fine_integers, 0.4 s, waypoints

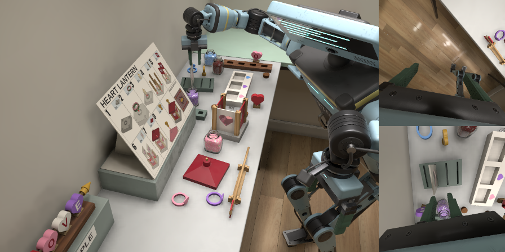R 484 -528 152, -2 0 -100, -98 21 1, 27. L 418 436 268, 0 0 -100, 0 -100 0, 110. Base. Camera 803 856 889, -16 -77 -61, -97 22 -3
48427,-52798,15244,19703,-24322,-153,2718,41837,43611,26785,31416,18,-2,11000,0,0,0

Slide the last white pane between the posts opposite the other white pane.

48773,-56611,14383,18279,-25465,-102,2718,41842,43624,26806,31418,18,4,11000,-1,-5,1
